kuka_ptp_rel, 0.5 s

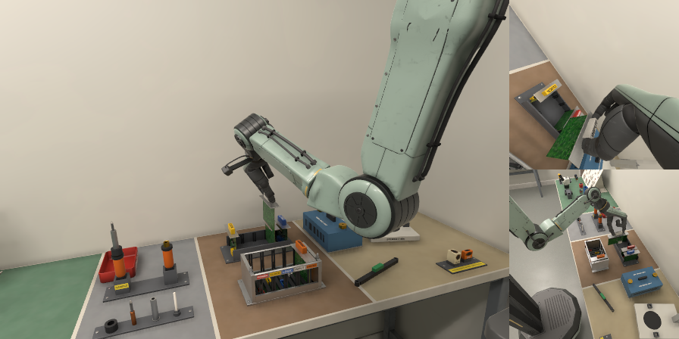R joints -15 8 104 -33 -79 9, 614 17 1028, 0 -42 -91, 99 -10 5, 25, tips 19 26 148, 20 87 150, 8 54 76, -14 51 68. Torso joints 832. Base. Camera -194 389 1340, 89 -37 -26, -39 -92 -5

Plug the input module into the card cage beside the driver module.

PTP_REL {A1 -5.00, A2 -15.12, A3 14.56, A4 -3.07, A5 -1.17, A6 4.92}
GRIP(10.5)
